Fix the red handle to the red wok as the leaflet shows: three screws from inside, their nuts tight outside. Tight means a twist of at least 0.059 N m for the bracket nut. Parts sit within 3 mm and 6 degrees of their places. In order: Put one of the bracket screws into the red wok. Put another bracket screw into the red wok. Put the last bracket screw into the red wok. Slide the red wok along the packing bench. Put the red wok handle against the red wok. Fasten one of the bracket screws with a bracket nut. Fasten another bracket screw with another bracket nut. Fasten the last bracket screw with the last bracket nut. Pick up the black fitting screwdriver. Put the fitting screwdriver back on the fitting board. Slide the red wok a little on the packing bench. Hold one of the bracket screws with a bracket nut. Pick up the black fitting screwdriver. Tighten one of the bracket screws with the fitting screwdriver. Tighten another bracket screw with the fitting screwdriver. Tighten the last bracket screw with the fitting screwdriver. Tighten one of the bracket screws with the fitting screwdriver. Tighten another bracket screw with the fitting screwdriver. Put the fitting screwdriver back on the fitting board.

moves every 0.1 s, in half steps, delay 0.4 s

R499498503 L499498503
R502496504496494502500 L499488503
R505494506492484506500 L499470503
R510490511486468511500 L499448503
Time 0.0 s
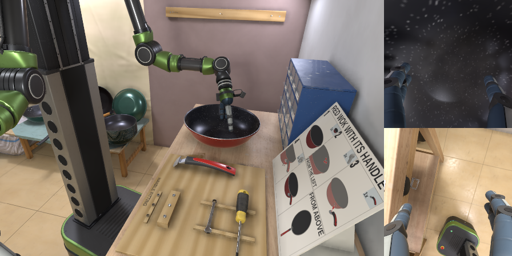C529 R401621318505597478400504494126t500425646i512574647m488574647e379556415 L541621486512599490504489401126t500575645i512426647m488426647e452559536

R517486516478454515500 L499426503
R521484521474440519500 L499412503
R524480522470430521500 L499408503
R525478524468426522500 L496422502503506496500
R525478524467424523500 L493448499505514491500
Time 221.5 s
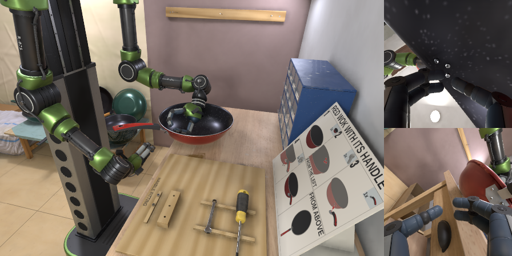C529 R458644464546502589534407484016t500483630i512516631m488516630e375574437 L481619466424538447560573467010t500514629i512487631m488487630e432577533

R496466440441450471500 L496506502535478523500
R495458429440452471500 L495506503537478522500
R496448418437454475500 L495504503537478522500
R498440408433456477500 L495504503538480524500
R499432396430462478500 L495504503538480524500
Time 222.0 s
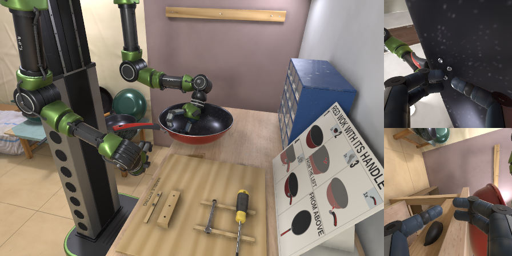C529 R456642456515531594510405530016t500483630i512516631m488516630e375574436 L480620466426539446549587496010t500514629i512487631m488487630e434577532

R500426385428468479500 L494504501538478524500
R504426374427474482500 L495504503537478522500
R510432364428480484500 L495504503535480521500
R519444360431486486500 L496502502525486515500
R531460356434490487500
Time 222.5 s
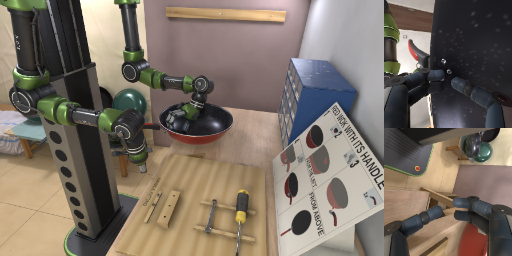C529 R455633439498566575482426565016t500483630i512516631m488516630e372573436 L479621467428541445534591523010t500514629i512487631m488487630e436577531

R544476357439492489500
R554492359443492492500 L498500501
R560506367450492493500
R562516379457492494500
R555518402465492497500
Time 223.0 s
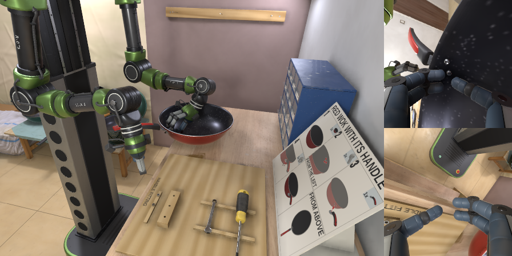C529 R459621408500595530465471589016t500483630i512516631m488516630e372573437 L479622467429544445518587546010t500514629i512487631m488487630e439577530

R545516427475494499500
R527512456484496499500
R514506478
hold
hold
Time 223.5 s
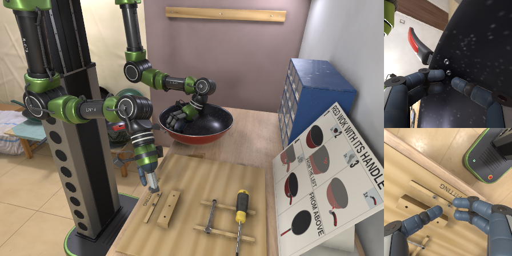C529 R471622383502600500459501591016t500483630i512516631m488516630e383576434 L479622467429544445518587546010t500514629i512487631m488487630e439577530

hold
L495502498
L490502498i500501500m500501500
L488504497
L490502498
L492502497
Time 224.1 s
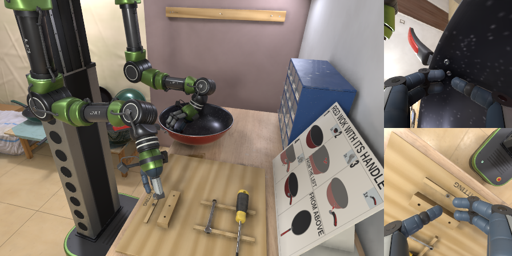C529 R474623378502600495458506590016t500483630i512516631m488516630e387576433 L479622467429544445518587546010t500514629i512487631m488487630e439577530

L495502498
hold
hold
hold
L496500500t500498498i500502499m500501499
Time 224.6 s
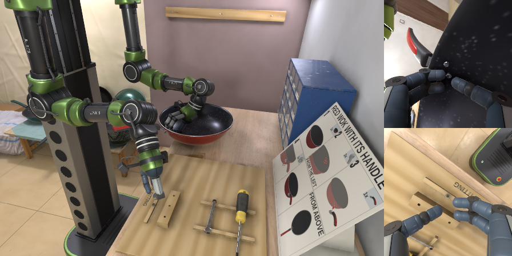C529 R474624378503600495458506590016t500483630i512516631m488516630e387576433 L477623466429544445518587546009t500514629i512488631m488487630e438577530

Lt500495497i500504498m500504498
Lt500492495i500506497m500506497
Lm500505498
Lt500495498i500504499m500504499
hold
Li500505498
Lt500496499i500506497m500502500
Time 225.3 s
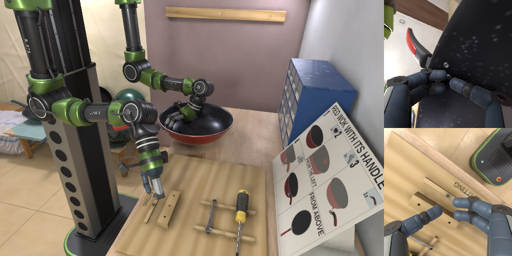C529 R474624378503600495458506590016t500483630i512516631m488516630e387576433 L477623466429544445518587546002t500510627i512491629m488491629e438577530

hold
hold
Li500507497m500501500
Lt500495498m500501500
hold
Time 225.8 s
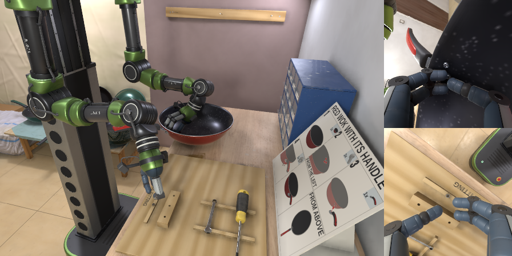C529 R474624378503600495458506590016t500483630i512516631m488516630e387576433 L477623466429544445518587546000t500508626i512491630m488495628e438577530

Lm500501500
Li500508496
Lt500495497m500502499
hold
hold
R498514501
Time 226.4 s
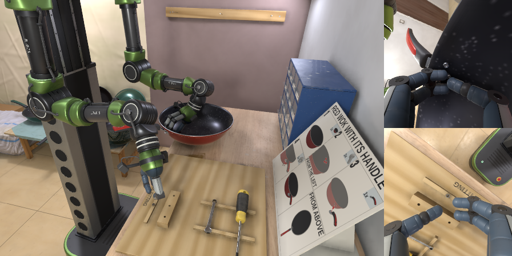C529 R474624378503600495458506590016t500483630i512516631m488516630e387576433 L477623466429544445518587546000t500507627i512491630m488496628e438577530

R498530501
R497540499
R499540498
R497536499
R498528501
R498518501
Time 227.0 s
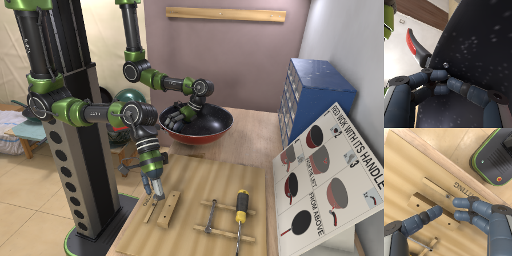C529 R474625378502600495458506590016t500483630i512516631m488516630e386576433 L477623466429544445518587546000t500507627i512491630m488497628e438577530

hold
hold
hold
hold
hold
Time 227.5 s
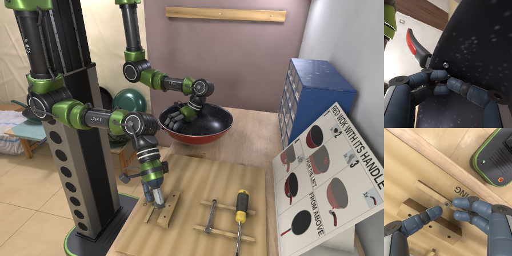C529 R474632378502600495458506590016t500483630i512516631m488516630e386576433 L477623466429544445518587546000t500507627i512491630m488497628e438577530

R497500499
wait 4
R498500501
hold
Rm500500501
hold
hold
Rt500505500i500495500m500495501
R500498500m500495500
R499496498t500501499i500499499m500499499
Rt500503498i500497498m500498499
Rt500504498i500497498m500497499
